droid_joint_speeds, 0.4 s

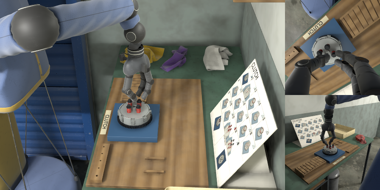R joints 119 29 -109 116 -75 20 116, 667 -82 943, 1 0 -100, 52 86 0, 13, tips 0 -19 176, 15 17 178, -15 17 178. Torso joints 553. Base. Camera 1049 -1318 1805, -23 80 -56, 96 26 -3

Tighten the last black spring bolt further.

[0.09, -0.01, -0.10, 0.01, 0.10, 0.05, -1.78, 0.92, 0.000, 0.000, 0.000, 0.000, 0.000, 0.000, 0.000, 0.000, 0.000, -0.002, 0.000, 0.000, 0.000]
